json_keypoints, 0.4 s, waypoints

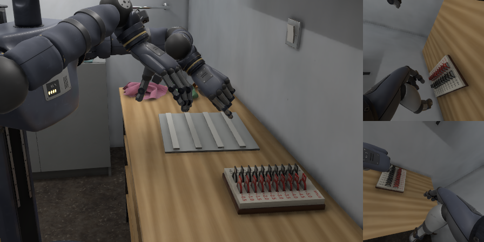R 495 -119 314, 0 0 -100, 100 0 0, 96, tips 15 -12 123, 21 106 124, 4 106 125, -13 107 122, -28 104 102. L 592 106 220, 46 37 -81, -65 76 -2, 29, tips 15 -16 124, 15 -77 125, 7 -43 74, -10 -40 66, -22 -39 59. Base. Camera 803 -914 627, -29 87 -39, 95 32 3
{"right": {"points": [495.5, -119.0, 433.8, 437.4, -119.1, 313.8, 553.4, -119.1, 313.8], "thumb": [14.9, -12.0, 123.1], "index": [21.1, 105.6, 124.2], "middle": [4.0, 106.3, 125.3], "ring": [-12.5, 106.7, 121.6], "little": [-28.1, 104.4, 102.2]}, "left": {"points": [536.9, 61.7, 316.6, 576.1, 124.6, 219.1, 607.9, 87.3, 220.1], "thumb": [15.0, -16.1, 124.3], "index": [15.5, -77.2, 125.3], "middle": [6.7, -43.0, 74.2], "ring": [-9.6, -40.3, 65.7], "little": [-21.6, -39.0, 59.3]}, "base": [0.0, 0.0, 0.000]}

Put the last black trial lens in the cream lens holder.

{"done": true}
